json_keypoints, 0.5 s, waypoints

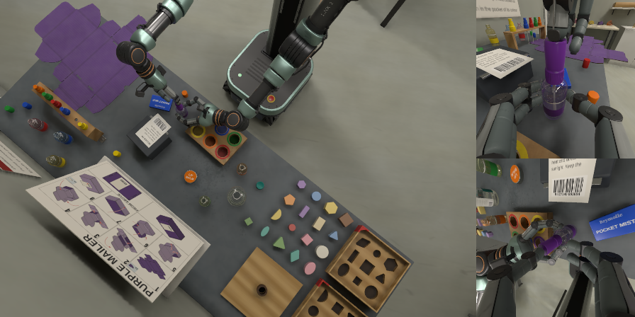R 624 -55 132, -1 50 -86, 0 -86 -50, 34, tips 0 -26 145, 12 25 146, -12 25 146. L 621 -24 57, 33 -87 -36, -94 -34 -2, 31, tips 0 22 144, 12 -26 147, -12 -26 147. Base. Camera 805 388 1303, -13 -10 -99, -63 78 0
{"right": {"points": [624.4, -115.2, 235.8, 623.7, -31.3, 145.8, 623.8, -78.2, 118.5], "thumb": [0.0, -26.3, 145.1], "index": [11.5, 25.4, 146.2], "middle": [-11.5, 24.9, 146.4]}, "left": {"points": [581.9, 80.5, 99.9, 597.3, -32.9, 56.1, 644.9, -15.7, 57.3], "thumb": [0.0, 21.9, 143.6], "index": [11.5, -26.0, 147.0], "middle": [-11.5, -25.5, 146.6]}, "base": [0.0, 0.0, 0.000]}

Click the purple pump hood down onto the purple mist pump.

{"right": {"points": [624.1, -118.4, 222.5, 623.4, -39.4, 129.7, 623.5, -76.9, 107.9], "thumb": [0.0, -25.4, 145.9], "index": [11.5, 25.5, 146.1], "middle": [-11.5, 25.5, 146.4]}, "left": {"points": [581.7, 80.6, 100.2, 604.2, -30.4, 56.6, 637.7, -18.2, 57.5], "thumb": [0.0, -6.4, 130.4], "index": [11.5, 0.5, 136.7], "middle": [-11.5, -1.1, 137.6]}}
